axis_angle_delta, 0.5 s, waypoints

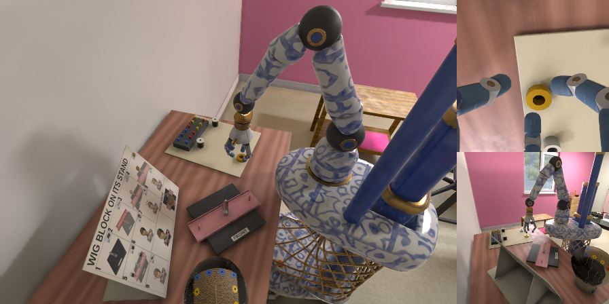R 388 72 93, 0 0 -100, 92 -39 0, 43, tips 0 -32 146, 24 14 146, -25 14 146. Base. Camera 51 697 823, 37 -59 -71, -84 -55 2

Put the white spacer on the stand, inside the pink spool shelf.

position: 5.6 -15.7 -3.1; rotation: -0.99 -0.08 -0.08 0.4; gripper: 4.9; thumb: 0.0 0.0 0.0; index: 0.4 0.2 0.1; middle: -0.3 0.3 0.1
base: 0.0 0.0 0.0
